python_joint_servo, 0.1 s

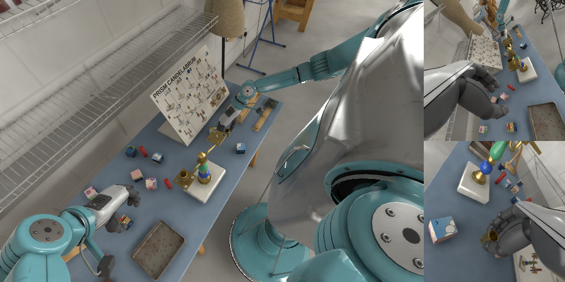R joints 24 32 -51 71 72 -40 -53, 411 -182 78, 0 -1 -100, 46 89 0, 19, tips 15 30 124, 24 63 126, 6 64 125. L joints 88 77 -101 101 119 -53 -61, 400 339 363, 0 0 -100, -33 94 0, 40, tips 15 -19 124, 24 -74 126, 6 -74 125. Torso joints 498. Base. Camera 145 347 875, 31 -46 -83, -85 -52 -3
right.servo_j([0.418, 0.566, -0.882, 1.245, 1.261, -0.695, -0.926])
right.gripper.move(0.019)
right.move_thumb(0.015, 0.030, 0.124)
right.move_index(0.024, 0.063, 0.126)
right.move_middle(0.006, 0.064, 0.125)
left.servo_j([1.531, 1.345, -1.761, 1.763, 2.077, -0.931, -1.057])
left.gripper.move(0.040)
left.move_thumb(0.015, -0.019, 0.124)
left.move_index(0.024, -0.074, 0.126)
left.move_middle(0.006, -0.074, 0.125)
torso.move(0.498)
base.move(0.000, 0.000, 0.000)

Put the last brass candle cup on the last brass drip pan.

right.servo_j([0.481, 0.637, -0.887, 1.390, 1.320, -0.857, -0.963])
right.gripper.move(0.005)
right.move_thumb(0.016, 0.045, 0.119)
right.move_index(0.023, 0.056, 0.123)
right.move_middle(0.006, 0.057, 0.123)
left.move_thumb(0.015, -0.020, 0.124)
left.move_middle(0.006, -0.073, 0.125)
